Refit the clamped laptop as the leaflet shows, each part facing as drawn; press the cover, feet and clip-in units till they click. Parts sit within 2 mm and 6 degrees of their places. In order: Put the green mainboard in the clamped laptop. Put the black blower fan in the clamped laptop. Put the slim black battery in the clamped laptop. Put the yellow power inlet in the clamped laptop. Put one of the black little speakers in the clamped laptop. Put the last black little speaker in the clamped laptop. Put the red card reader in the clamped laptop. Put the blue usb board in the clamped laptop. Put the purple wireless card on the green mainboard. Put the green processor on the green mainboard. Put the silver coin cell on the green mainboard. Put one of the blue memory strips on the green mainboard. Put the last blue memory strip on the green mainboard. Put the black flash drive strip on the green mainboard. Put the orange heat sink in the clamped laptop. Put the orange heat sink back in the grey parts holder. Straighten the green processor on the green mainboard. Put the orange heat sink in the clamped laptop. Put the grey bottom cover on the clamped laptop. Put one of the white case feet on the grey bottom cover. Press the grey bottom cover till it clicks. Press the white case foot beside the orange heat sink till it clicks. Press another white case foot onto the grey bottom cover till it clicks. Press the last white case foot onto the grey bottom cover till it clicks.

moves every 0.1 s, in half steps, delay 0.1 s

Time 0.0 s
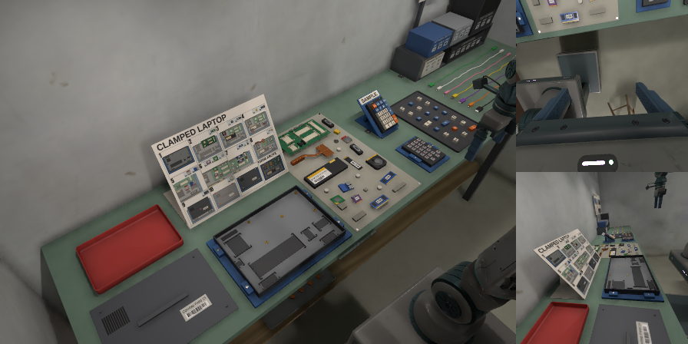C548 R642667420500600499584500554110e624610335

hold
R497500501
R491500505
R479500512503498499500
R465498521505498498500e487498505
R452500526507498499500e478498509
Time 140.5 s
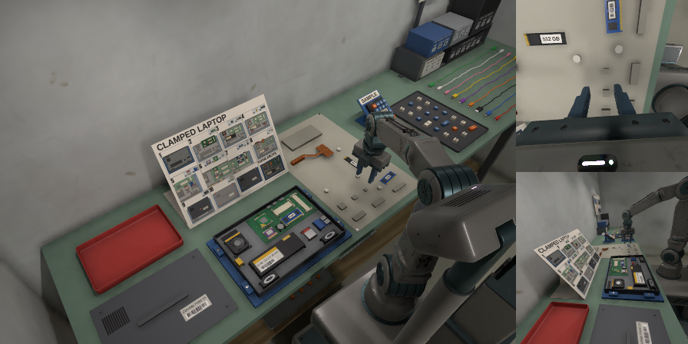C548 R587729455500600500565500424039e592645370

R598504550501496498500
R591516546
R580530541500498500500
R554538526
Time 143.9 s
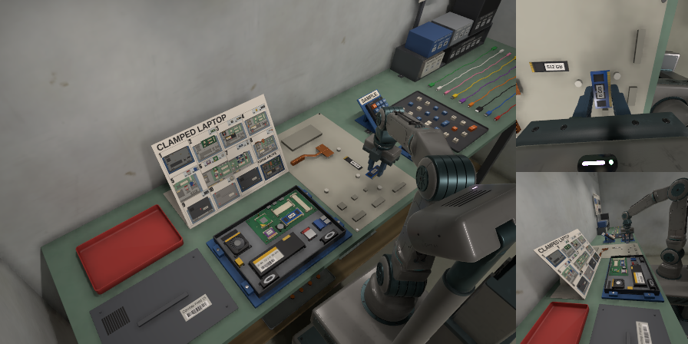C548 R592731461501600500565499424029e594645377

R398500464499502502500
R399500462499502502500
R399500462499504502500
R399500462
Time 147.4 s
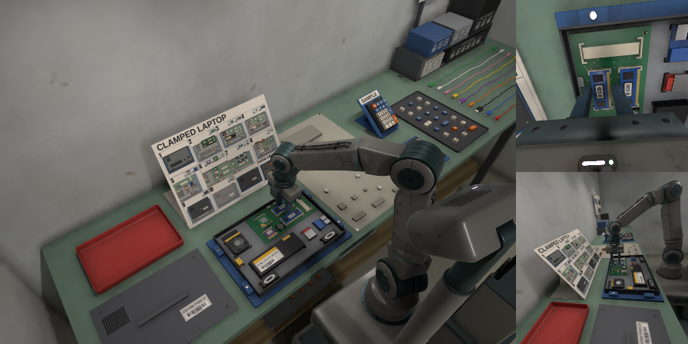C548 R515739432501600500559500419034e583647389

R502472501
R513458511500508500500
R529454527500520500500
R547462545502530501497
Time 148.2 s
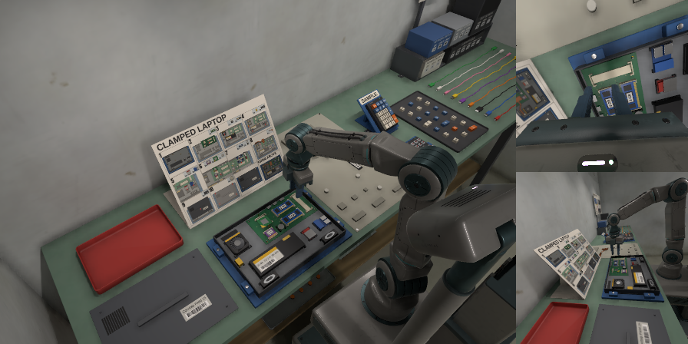C548 R527729441501600500536500407031e586646383

R561500548501538498500
R560500549501538498500
R560500549500538500500
R560500549500538500500
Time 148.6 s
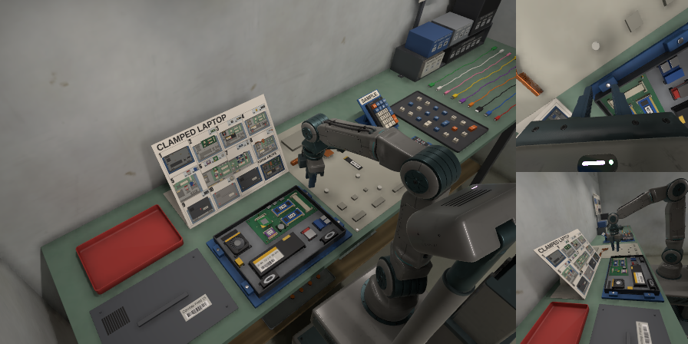C548 R539729452501600500508500400031e588646384

R560500549500538500500
R560500549500538500500
R561500548500538500500
R560500549501538498500
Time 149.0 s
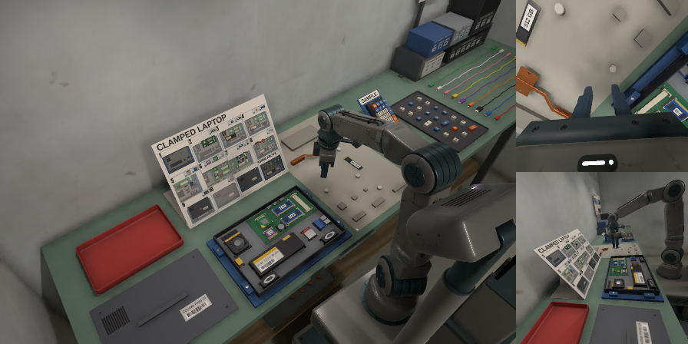C548 R552729462501600499480500402031e590646387

R560500549503538499500
R560500549502538501500
R560500547500538500500
R560502547501538498500
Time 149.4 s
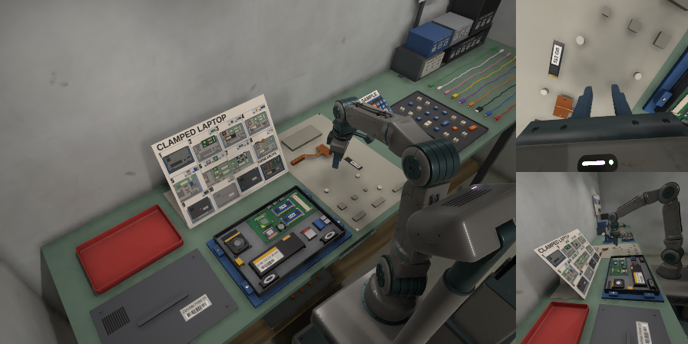C548 R565729472500600500453500412031e591647392

R560506549501538498500
R559512549500538500500e517512537
R554522544500536500500e519514538
R542530532500528500500
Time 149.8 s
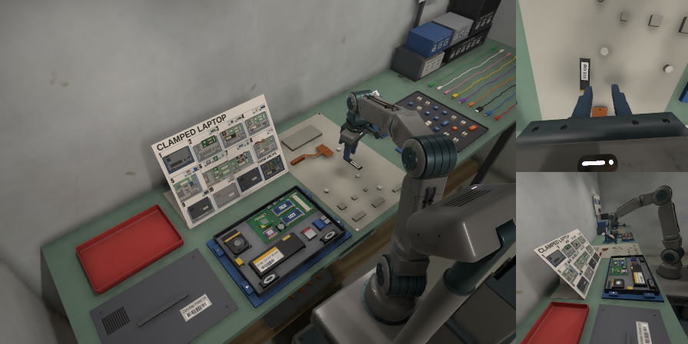C548 R578730483501600500430500428031e594649400

R524536519500516500500
R511530510
R503514504503502499500
R500502500
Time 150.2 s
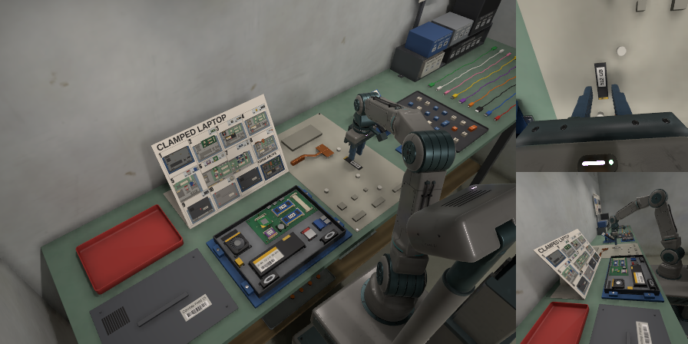C548 R584737488500600499421500439031e596651406

hold
hold
R498512499
R498524499
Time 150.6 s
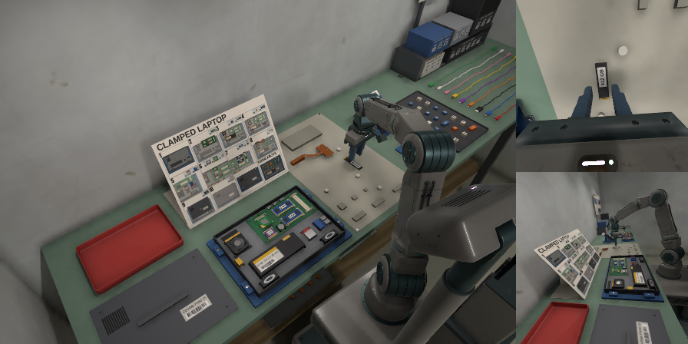C548 R584737488501600500421501439031e596651405

R500532500
R500530500497500501500
R498526499
R500522500
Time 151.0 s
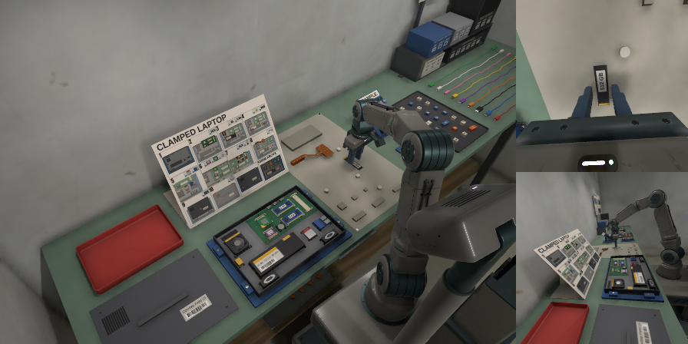C548 R584743488501600500421500439031e596652407

R500514500
hold
hold
R500500500500500500469
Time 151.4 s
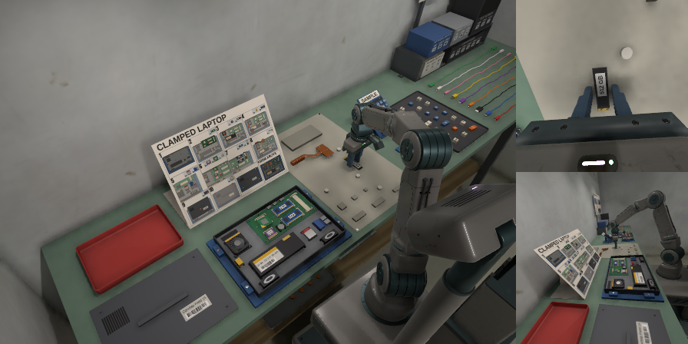C548 R584746488501600499421500439031e596653409

hold
hold
hold
R500498500
R500486500
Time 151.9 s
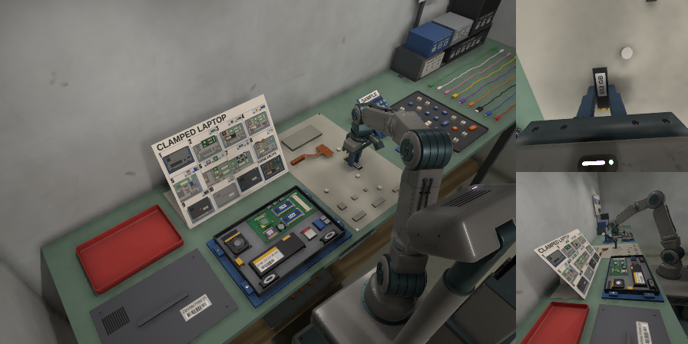C548 R584746488501600499421500439021e596653409

R500470500500498500500
R498460499500488500500
R497458496500476500500
R494460495500468500500
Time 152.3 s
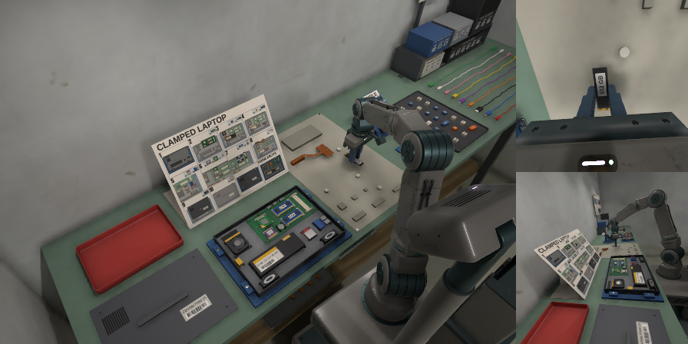C548 R583740487501600499425500434021e596652407

R489466490500464500500
R483476485500462500500
R480482481500460500500
R479486479500462500500
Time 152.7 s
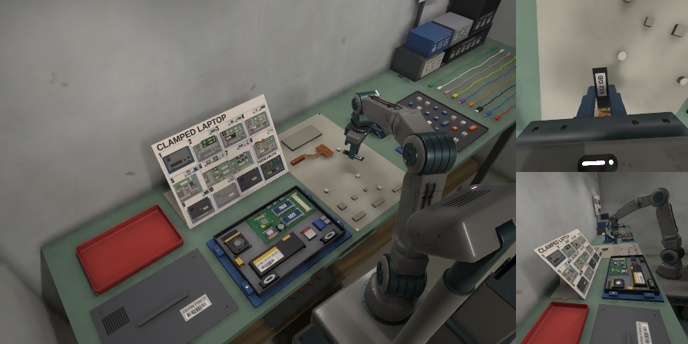C548 R581733485501600500445500417021e595650403

R477490478500462500500
R476494477500462500500
R474494476500462500500
R474498476499462502500
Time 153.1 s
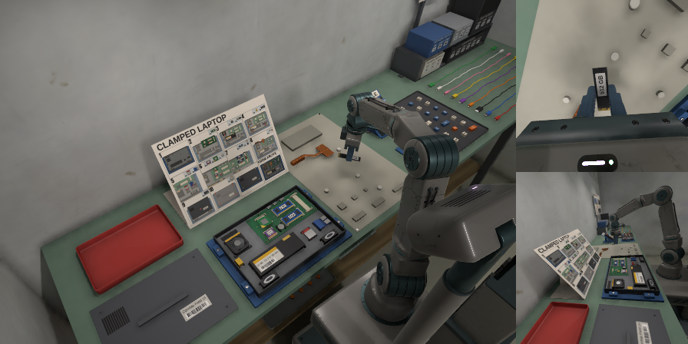C548 R576731480501600500471500404021e594649399

R476498477499462502500
R476500477500462500500
R474500476500462500500
R476498477500462500500
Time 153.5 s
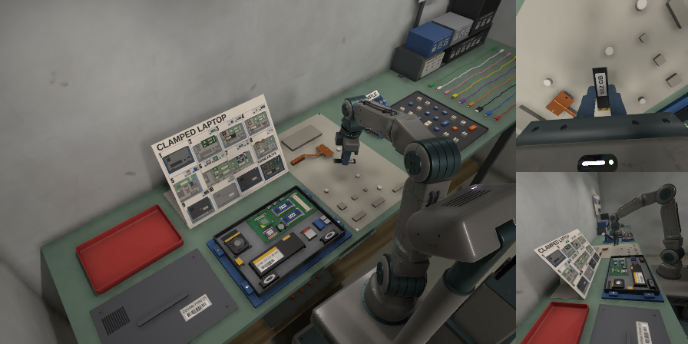C548 R570731475501600500499500400021e593648395

R477498478500462500500
R476500477500462500500
R474500476500462500500
R476500477500462500500
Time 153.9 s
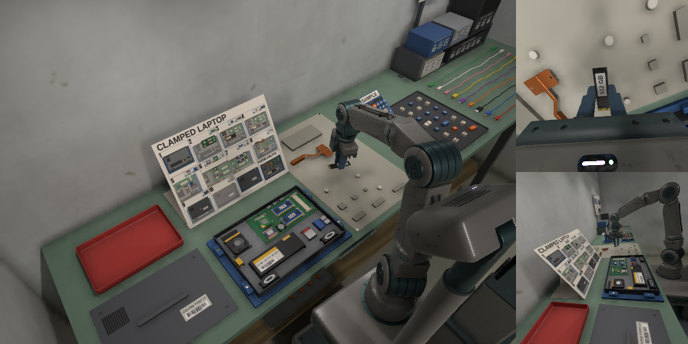C548 R565731470501600500527500404021e592647391

R476500477499462502500
R476500477497462501500
R476500477500462500500
R476500477500462500500
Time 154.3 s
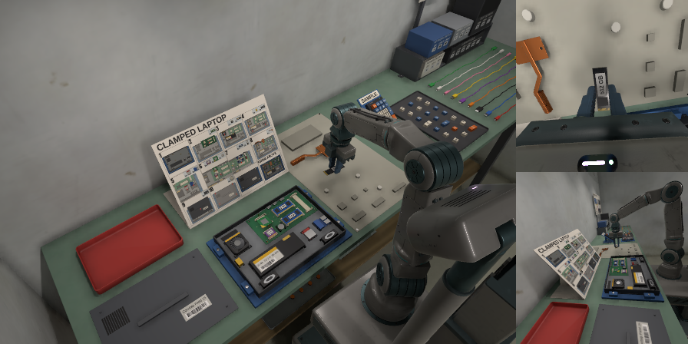C548 R560731465500600499553499415021e591647388

R476500477500462500500
R476500477500462500500
R474500476500460500500
R474498476500460500500
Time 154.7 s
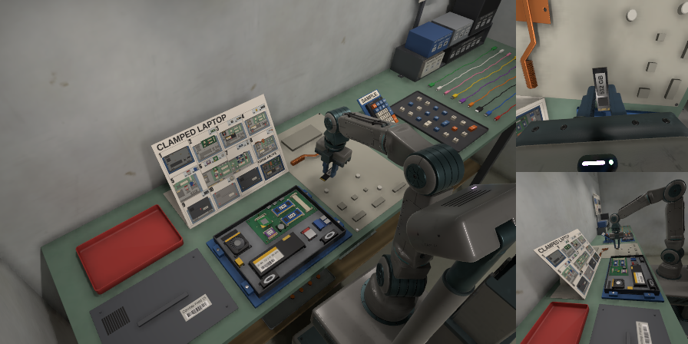C548 R555731460500600500575500434021e590646385

R476500477500462500500
R476500477500462500500
R476500477500462500500
R476500477498462499500
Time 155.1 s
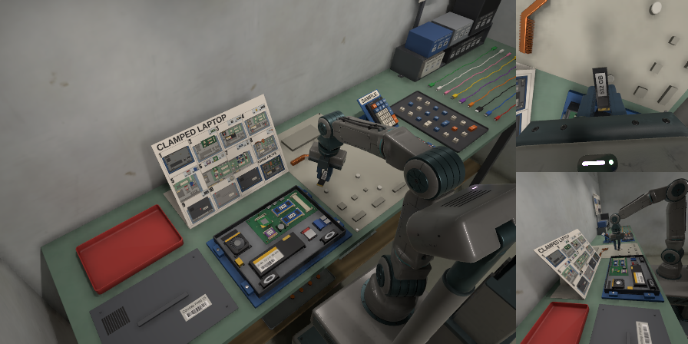C548 R549731456501600500591500458021e590646383

R476500477498462499500
R476500477500462500500
R476498475499462502500
R476498477499462502500
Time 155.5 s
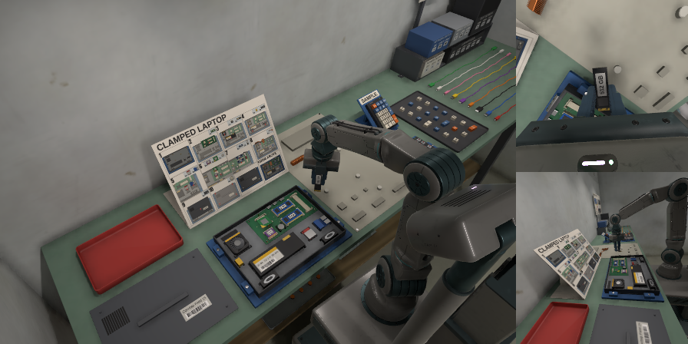C548 R544731450501600500599499485021e589646381

R476500477500462500500
R474500476500462500500
R476500477500462500500
R476502477500462500500
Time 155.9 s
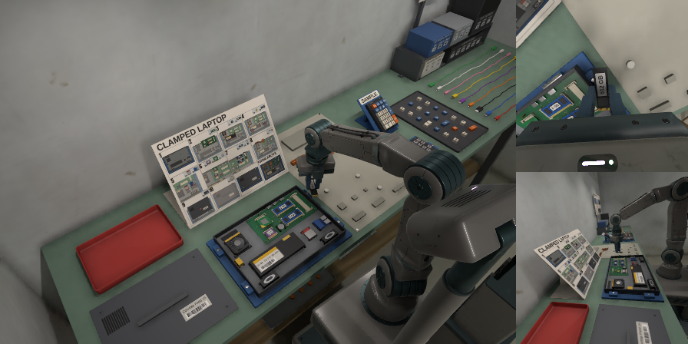C548 R539731446501600500599499514021e588645379

R476502477500462500500
R476502477500462500500
R477504478500462500500
R477508478500464500500
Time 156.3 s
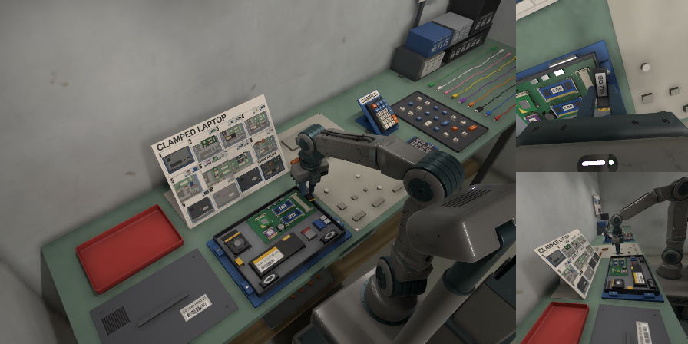C548 R534732441501600500591499541021e588645378

R478514481500468500500
R483522485499478502500
R489528490499488502500
R495520496
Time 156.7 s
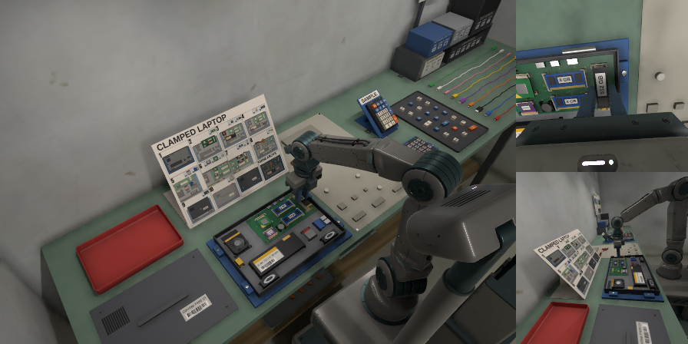C548 R530735437501600500581500558021e587645379

hold
hold
hold
R504502502
R504506502501500498500
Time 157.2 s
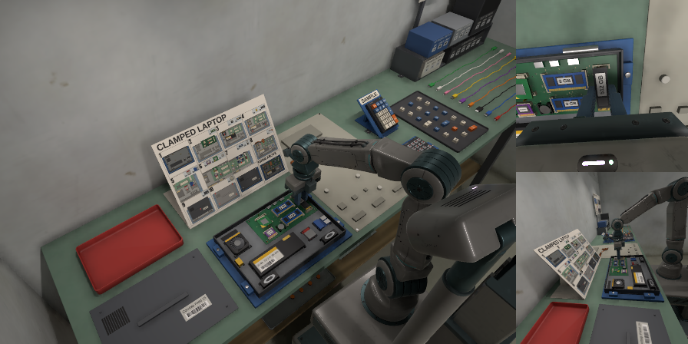C548 R529737437500600500581500559021e587646380

R504508502
R500508500
R500508500
R500506500
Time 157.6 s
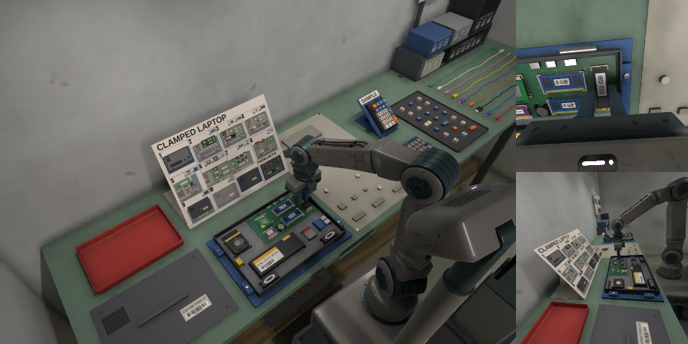C548 R530738437501600500581499559021e587646381

hold
R500502500500500500500
hold
hold
R500502500500500500510
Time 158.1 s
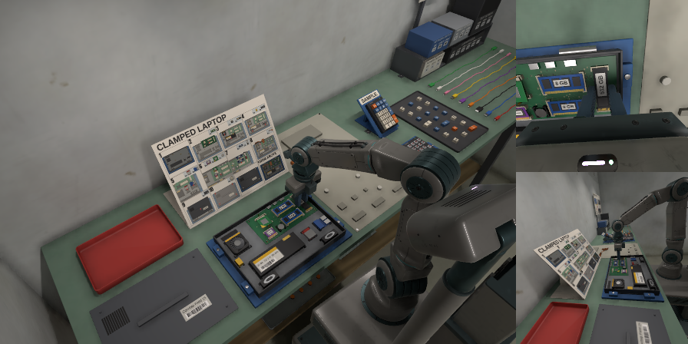C548 R530739437501600500581499559021e587646381

R500502500500500500506
hold
hold
R502488501
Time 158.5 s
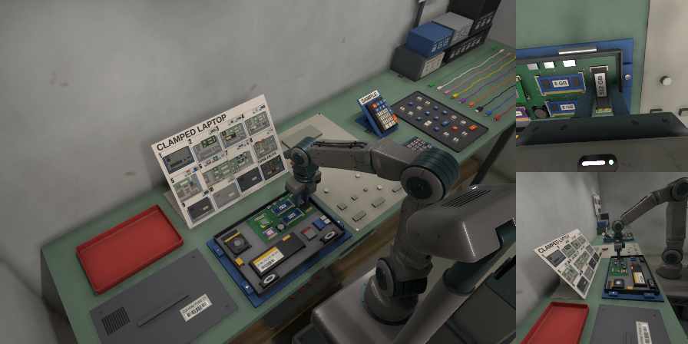C548 R530739437501600500581499559027e587646381

R502470501
R505458512500492500500
R511460528500480500500
R516470541500470500490
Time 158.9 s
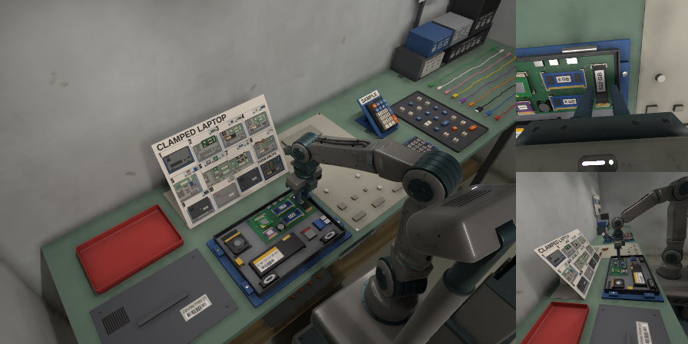C548 R530734438501600501579499561027e587645379

R517482546500464500500
R518490549498462499500
R519496552500462500500
R519498552500462500500e508504539
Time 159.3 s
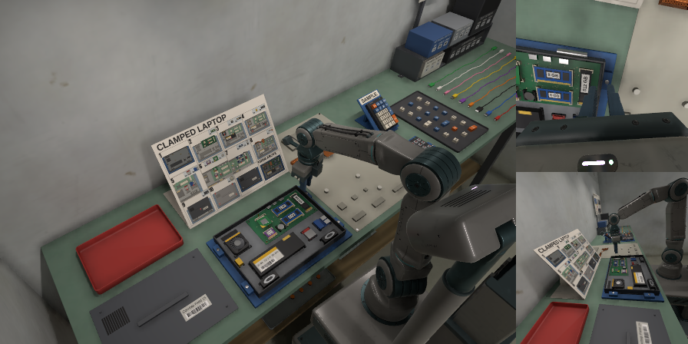C548 R534729447501600500562500579017e588646383

R519498552500462500500
R523500553500462500500
R519502552500460500500
R519500552502462501500
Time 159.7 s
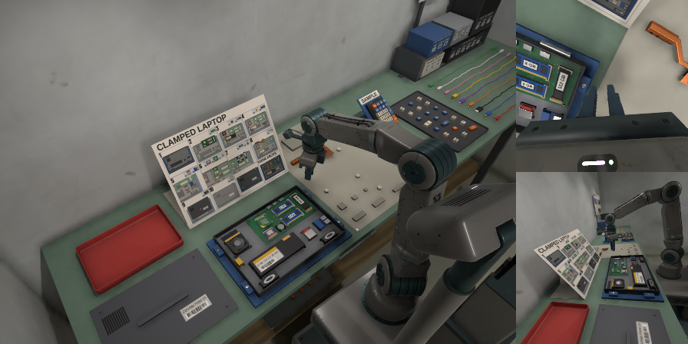C548 R538729458501600499537500593017e589647391

R519500552502462501500
R520500550500462500500
R519500552500462500500
R519500552501462498500
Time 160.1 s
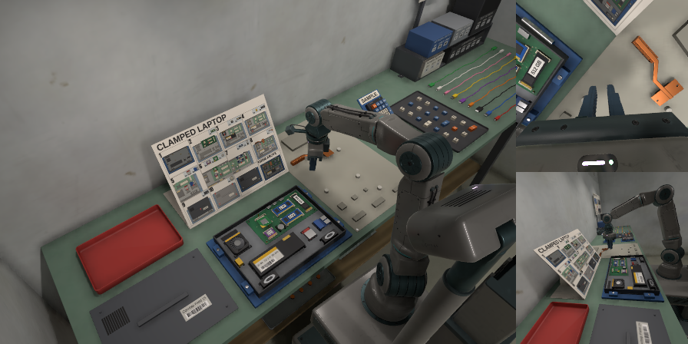C548 R542729469500600500509500600017e590649400

R519500552501462498500
R519502552500462500500
R521502553500462500500
R519502552502462501500
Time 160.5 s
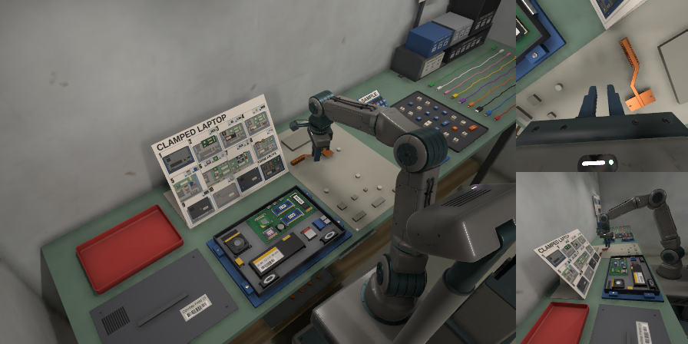C548 R546729480501600499481501598017e592652409

R520506550500462500500
R521510548500462500500
R517514546500464500500e517526542
R515520538502472501500
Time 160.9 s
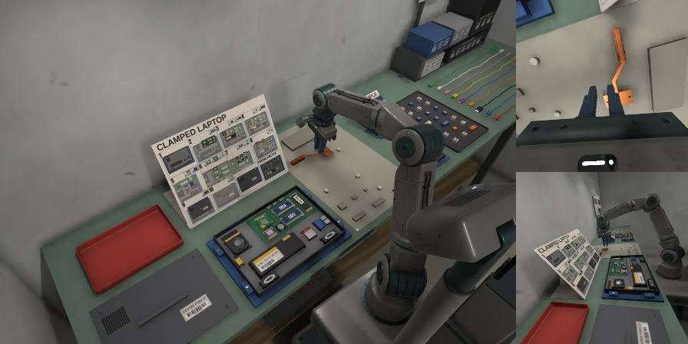C548 R550730491501600499454501589017e595657418

R510528529502484501500
R506526516500492500500
hold
hold
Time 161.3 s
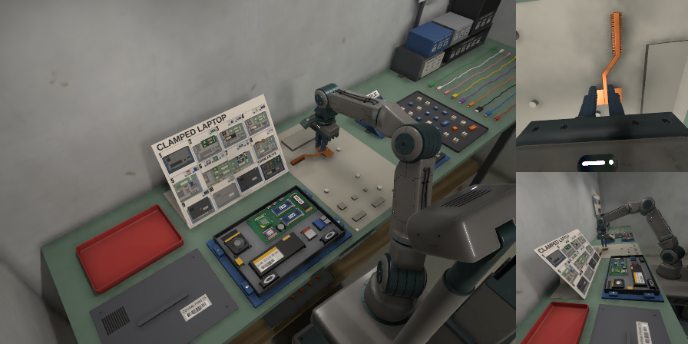C548 R553735497501600499441501581017e597661424

hold
hold
R495510502
R492522503
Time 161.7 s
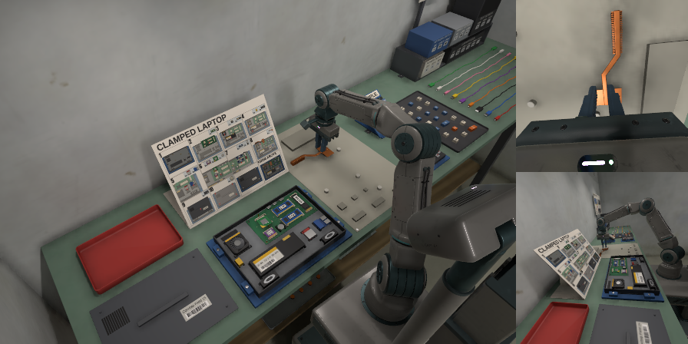C548 R553736498501600500441501581017e597661424

R492532503
R497534501
R499530502
R500522500
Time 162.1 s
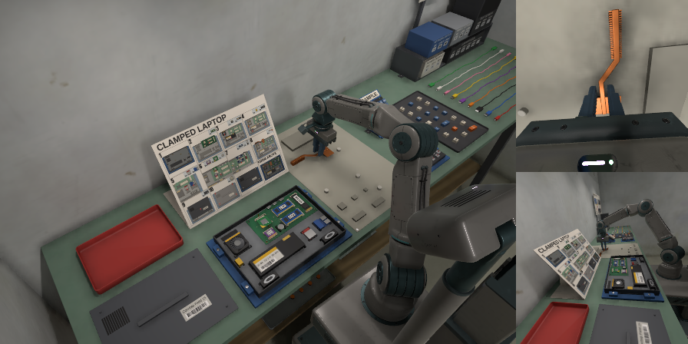C548 R551742498501600499441501581017e597663426

hold
hold
R500500500
R500500500500500500483
hold
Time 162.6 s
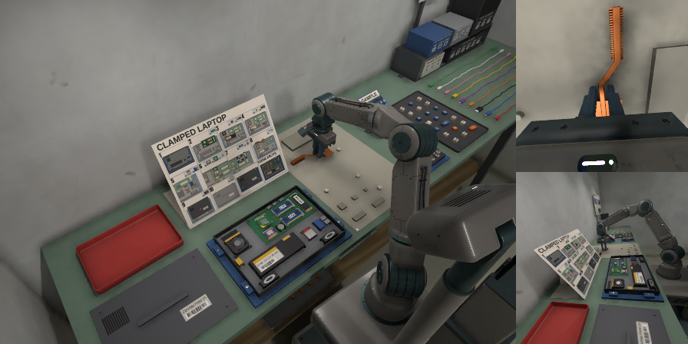C548 R551744498501600500441501581017e597663427

hold
hold
R500494500
R500480500
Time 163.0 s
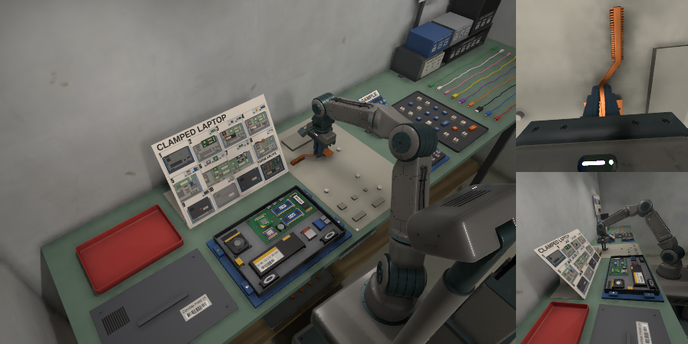C548 R551744498501600499441501581008e597663427

R499460497
R495440491
R482436473
R463448449
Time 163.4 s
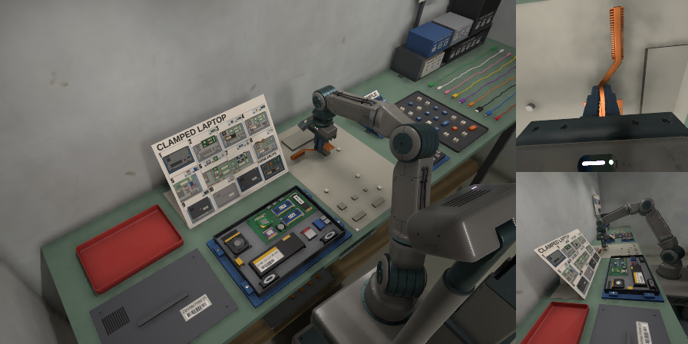C548 R551735497501600500441501581008e596661425

R447468430
R438486417
R437496414500500500500
R438498412
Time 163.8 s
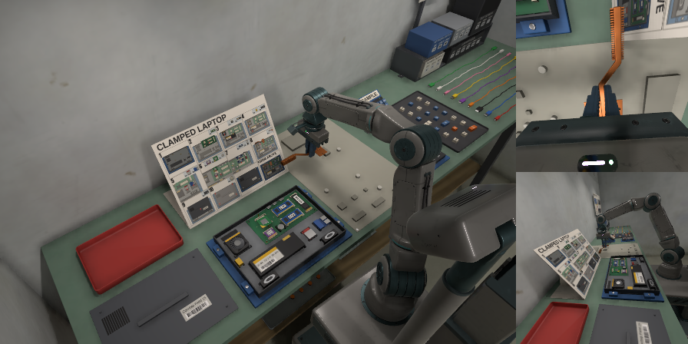C548 R539729481501600500441501581008e593656415

R438498412
R436498413
R437498414
R437500414e487490472
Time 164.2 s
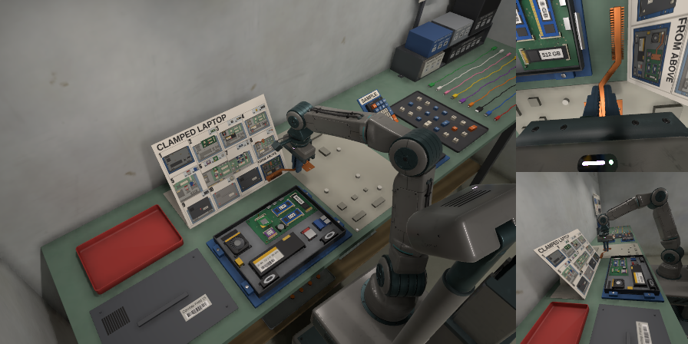C548 R526729463501600500441500581008e588651405

R438500412e487492476
R437500414
R436498413
R438498412
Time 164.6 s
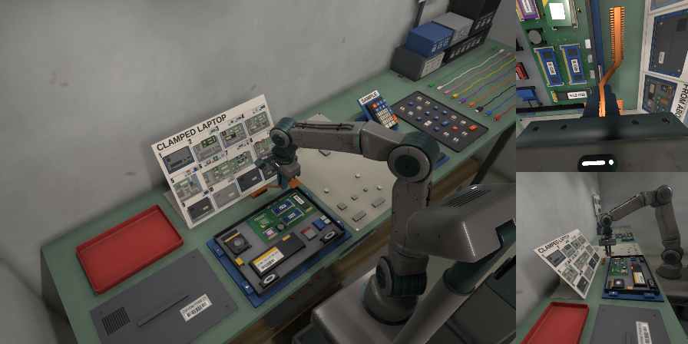C548 R513729444501600501441500581008e585650399

R438500412500498500500
R437500414
R438502417
R444506419
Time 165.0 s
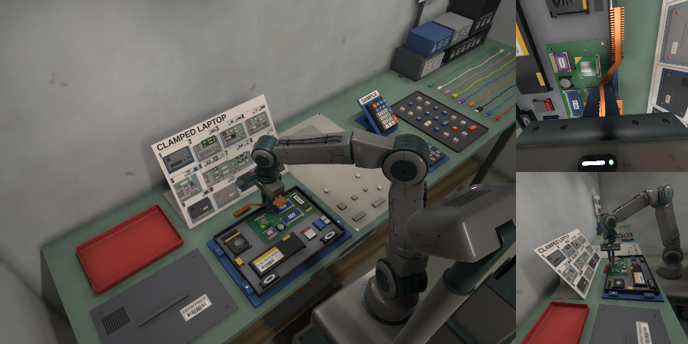C548 R500729426502600501441500581008e580649397

R455516436
R471524459
R486522482
R496510494
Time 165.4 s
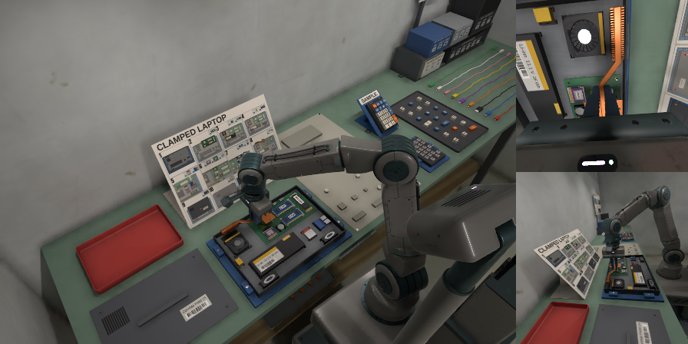C548 R491733414501600501441500580008e574651398

hold
hold
R500508500
R499516502499500502500
R499518502
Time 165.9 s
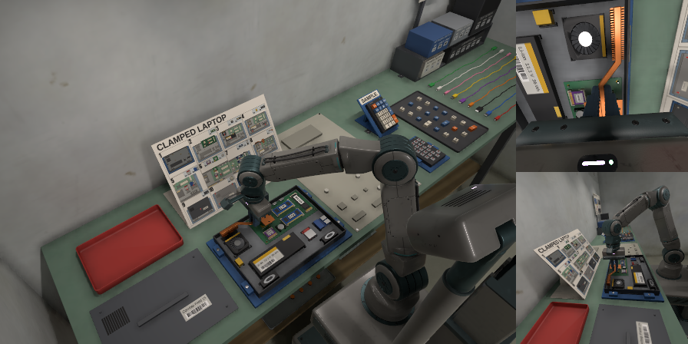C548 R491734414501600501441500580008e573651399

R500512500
R500510500
R500508500
R500506500
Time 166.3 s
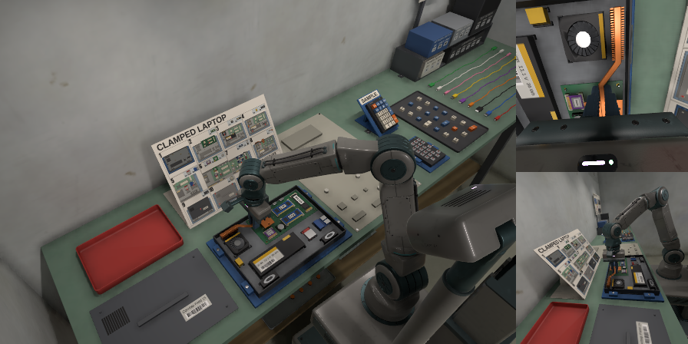C548 R491738414500600501441500580008e573652400

R500506500
R500506500
R500506500
hold
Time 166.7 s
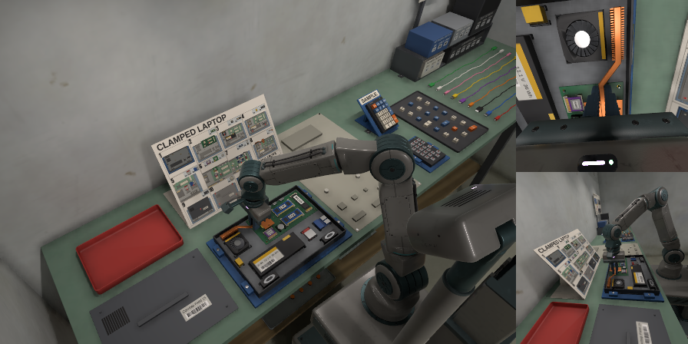C548 R491739414501600501441500580008e573652400

hold
R500504500500500500510
R500504500500500500506
hold
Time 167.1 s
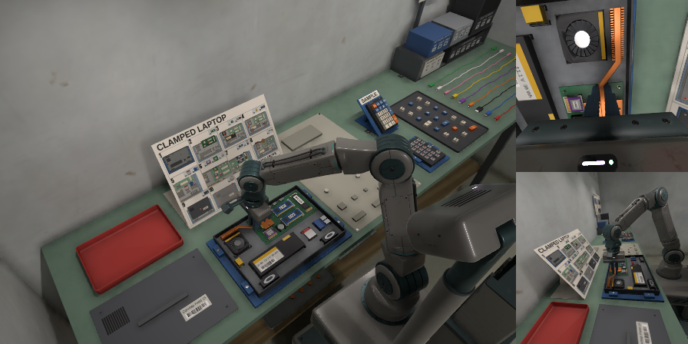C548 R491739414501600501441500580016e572652400

hold
R500496500
R500484500
R500468500
